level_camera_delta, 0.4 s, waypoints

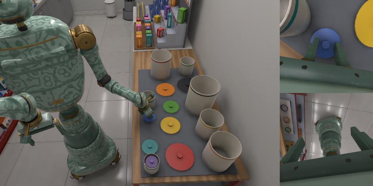R -414 635 360, 0 100 0, -92 0 -40, 110. L 30 938 688, 29 94 18, 51 0 -86, 36. Base. Camera 982, -3 72 69, 100 4 0

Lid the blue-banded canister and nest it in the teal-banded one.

R500500500 L500514499500500500500 B500500500
